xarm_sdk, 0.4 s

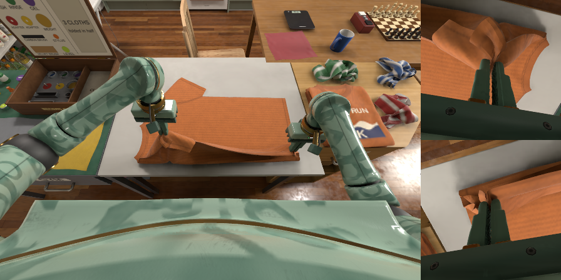R 361 -302 864, -10 2 -100, 3 100 1, 3. L 381 152 953, -8 2 -100, 2 100 2, 5. Base. Head 0 63. Camera 106 0 1429, 45 0 -89, 0 -100 0
right.set_servo_cartesian([361.1, -302.4, 864.2, 179.2, -5.5, 178.6])
right.set_gripper_position(25)
left.set_servo_cartesian([380.8, 152.0, 953.5, 179.1, -4.5, 179.2])
left.set_gripper_position(41)
base.move(0.0, 0.0, 0.0)
head.move(0.1, 63.0)

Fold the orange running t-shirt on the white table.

right.set_servo_cartesian([361.5, -302.4, 865.1, 179.2, -5.5, 178.6])
right.set_gripper_position(0)
left.set_servo_cartesian([380.8, 151.9, 954.5, 179.1, -4.5, 179.2])
left.set_gripper_position(55)
base.move(-0.1, 0.0, 0.0)
